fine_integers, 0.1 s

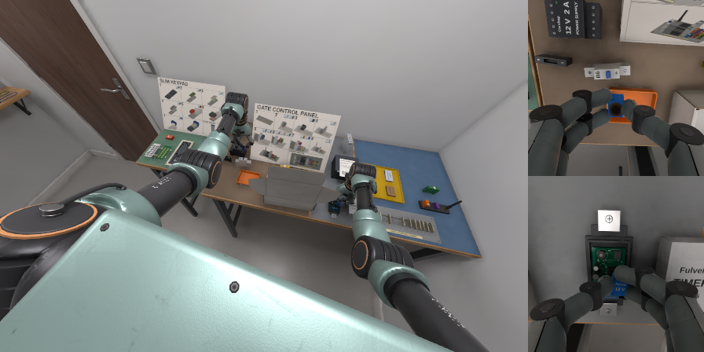R 585 -173 943, -1 0 -100, 20 -98 0, 3, tips 0 -10 144, 12 6 143, -12 14 146. L 645 330 1069, 0 0 -100, 12 -99 0, 8, tips 0 13 145, 12 -12 145, -12 -12 146. Base. Camera 123 26 1695, 52 20 -83, 35 -94 0
58468,-17340,94305,-31227,-3156,106,297,0,-968,14375,1152,647,14346,-1151,1432,14641,64507,32954,106868,-31360,-1858,45,806,0,1298,14463,1151,-1220,14543,-1152,-1216,14614,0,0,0

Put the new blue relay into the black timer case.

58401,-17302,95014,-31222,-3161,100,0,0,778,13455,1151,-248,13921,-1152,-470,13785,64475,32936,106859,-31364,-1859,40,0,0,-1374,13004,1152,951,13375,-1151,1273,13322,16,-17,0
